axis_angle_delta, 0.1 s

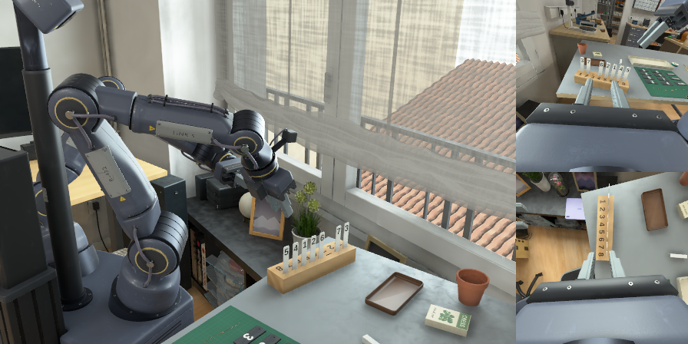R 243 -400 207, 48 -8 -87, -24 -97 -5, 26. L 407 -236 167, -21 -95 -22, -98 20 6, 34. Camera -617 -894 664, 79 51 -35, 54 -84 0

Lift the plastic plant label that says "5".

right position: -0.9 0.2 -2.0; rotation: 0.02 0.85 -0.53 7.5
left position: -0.3 -5.1 -0.7; rotation: -0.74 -0.07 -0.66 6.8
